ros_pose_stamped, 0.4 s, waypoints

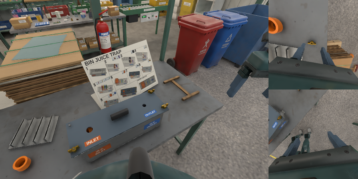R 379 -328 318, 0 -1 -100, 0 -100 1, 96. L 253 598 69, 0 0 -100, -19 98 0, 54. Base. Camera 111 3 577, 72 2 -69, 3 -100 0
right_pose: {position: {x: 0.3788, y: -0.3285, z: 0.3176}, orientation: {x: 1.000, y: -0.002, z: 0.002, w: 0.003}}
right_gripper: {position: 0.0955}
left_pose: {position: {x: 0.2529, y: 0.5978, z: 0.0690}, orientation: {x: 0.097, y: -0.995, z: -0.001, w: 0.002}}
left_gripper: {position: 0.0536}
base: {forward: 0.0000, left: 0.0000, turn_left: 0.000}

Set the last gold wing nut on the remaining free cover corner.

right_pose: {position: {x: 0.3792, y: -0.3283, z: 0.3175}, orientation: {x: 1.000, y: -0.002, z: 0.001, w: 0.003}}
left_pose: {position: {x: 0.2586, y: 0.5933, z: 0.0195}, orientation: {x: 0.143, y: -0.990, z: 0.001, w: 0.002}}
base: {forward: 0.0000, left: 0.0001, turn_left: 0.000}
